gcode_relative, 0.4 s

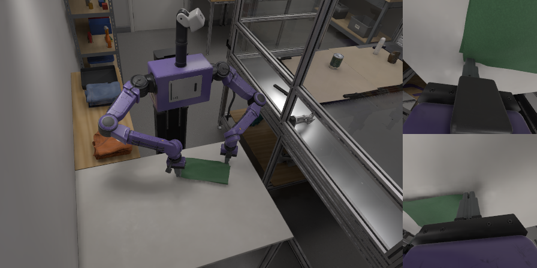R 447 -155 36, 9 13 -99, -54 -83 -16, 2. L 443 153 13, 0 -1 -100, -50 -86 1, 0. Base. Camera 1357 -528 1329, -63 34 -70, 41 91 7

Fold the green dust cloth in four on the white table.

T1 G91 G1 X0.0 Y0.0 Z0.0 A0.0 B0.0 C0.0 S5.2
T2 G91 G1 X-7.3 Y-13.3 Z32.4 A0.4 B0.1 C0.4 S15.0
